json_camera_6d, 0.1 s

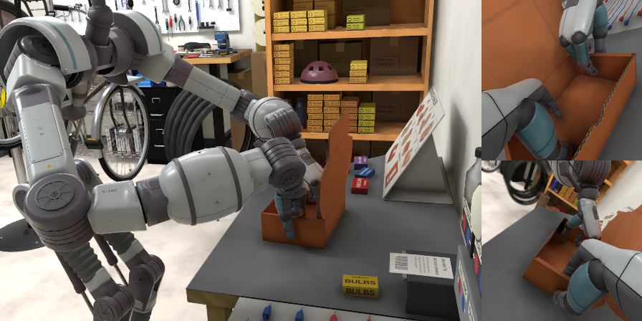R 130 170 1179, 9 93 35, 39 -35 85, 3, tips 22 41 152, 24 73 153, 9 57 75. L 192 137 1328, 6 95 31, -62 -21 75, 32, tips 21 -23 152, 21 -95 154, 9 -54 92. Base. Camera 591, -6 -94 -32
{"right": {"position": [0.130, 0.170, 1.179], "rotation": [-0.916, -0.061, 0.396, 0.391, -0.354, 0.850], "gripper": 0.003, "thumb": [0.022, 0.041, 0.152], "index": [0.024, 0.073, 0.153], "middle": [0.009, 0.057, 0.075]}, "left": {"position": [0.192, 0.137, 1.328], "rotation": [-0.780, 0.239, -0.579, -0.623, -0.207, 0.754], "gripper": 0.032, "thumb": [0.021, -0.023, 0.152], "index": [0.021, -0.095, 0.154], "middle": [0.009, -0.054, 0.092]}, "base": [0.000, 0.000, 0.000]}

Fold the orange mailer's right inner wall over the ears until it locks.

{"right": {"position": [0.127, 0.146, 1.168], "rotation": [-0.914, -0.082, 0.398, 0.394, -0.416, 0.819], "gripper": 0.003, "thumb": [0.022, 0.041, 0.152], "index": [0.024, 0.072, 0.153], "middle": [0.009, 0.058, 0.083]}, "left": {"position": [0.193, 0.153, 1.334], "rotation": [-0.780, 0.241, -0.577, -0.623, -0.224, 0.749], "gripper": 0.036, "thumb": [0.022, -0.019, 0.153], "index": [0.022, -0.097, 0.154], "middle": [0.009, -0.054, 0.091]}, "base": [0.000, 0.000, 0.000]}
